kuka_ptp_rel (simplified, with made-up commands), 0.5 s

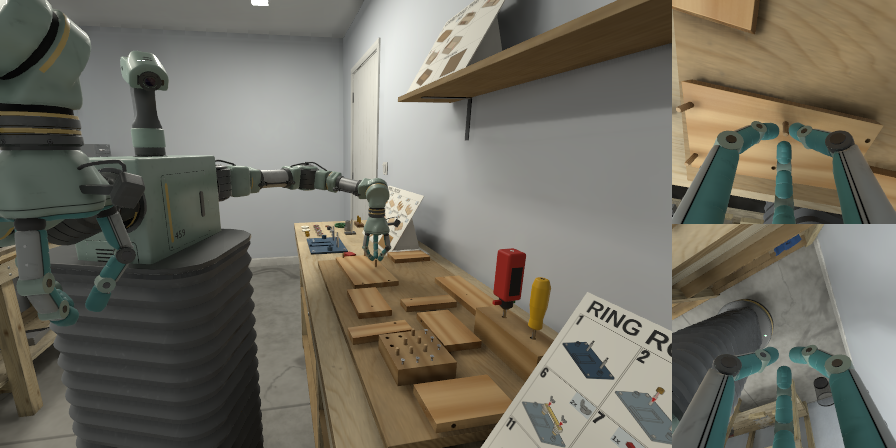R joints 23 102 10 129 -111 137 -63, 252 -418 315, 0 0 -100, -59 -81 0, 16, tips 0 -16 147, 14 8 146, -14 8 146. L joints 89 62 -99 80 -118 96 -36, 512 471 79, 0 0 -100, 91 -42 0, 14, tips 0 15 147, 13 -7 146, -13 -7 147. Torso joints 405. Base. Camera 558 -668 462, -16 96 -22, 99 17 -1

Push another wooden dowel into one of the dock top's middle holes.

R: GRIP(15.9)
L: PTP_REL {A1 0.15, A2 0.00, A3 0.03, A4 0.19, A5 -0.08, A6 0.23, A7 0.09}
L: GRIP(7.9)
L: SET_thumb({thumb_x 0.0, thumb_y -5.4, thumb_z -0.2})
L: SET_index({index_x -4.1, index_y 2.2, index_z 1.0})
L: SET_middle({middle_x 3.3, middle_y 2.0, middle_z 0.0})
